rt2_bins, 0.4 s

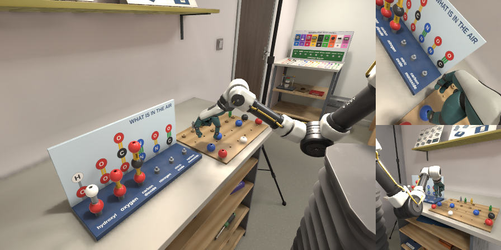R 499 -313 100, 0 0 -100, 100 5 0, 48, tips 15 15 125, 24 78 126, 6 78 126, -10 40 66, -21 39 60. Base. Camera 338 391 520, 29 -84 -46, -95 -32 -2

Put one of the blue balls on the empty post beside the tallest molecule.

0 119 119 119 128 128 127 128 128 128 128 128 128 128 128 128 128 128 128 128 128 128 128 128 128 128
